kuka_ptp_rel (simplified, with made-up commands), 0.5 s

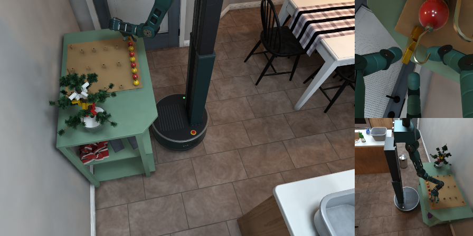R joints 33 17 70 -49 -105 -25, 339 -349 913, 0 -59 -81, 100 0 0, 38, tips 0 -27 152, 24 14 153, -24 14 153. Torso joints 830. Base. Camera 288 1121 2048, -12 -52 -85, -98 20 2

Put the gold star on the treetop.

PTP_REL {A1 2.33, A2 3.86, A3 -11.97, A4 0.60, A5 7.11, A6 3.87}
GRIP(37.2)
